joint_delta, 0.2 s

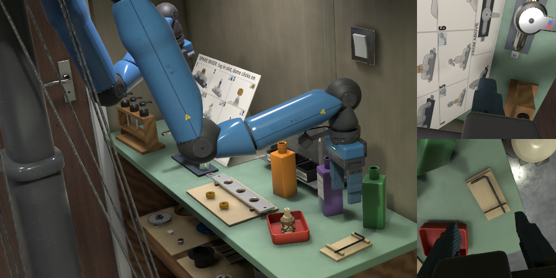R joints 24 10 96 0 -106 -7, 456 -386 147, -1 0 -100, -31 -95 0, 71. L joints 21 14 110 1 -111 -116, 508 378 252, 21 6 -98, -97 11 -21, 0. Torso joints 785. Base. Camera -469 -1370 801, 48 80 -35, 83 -54 -10

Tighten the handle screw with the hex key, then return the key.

R516506443499556394500 B500500500
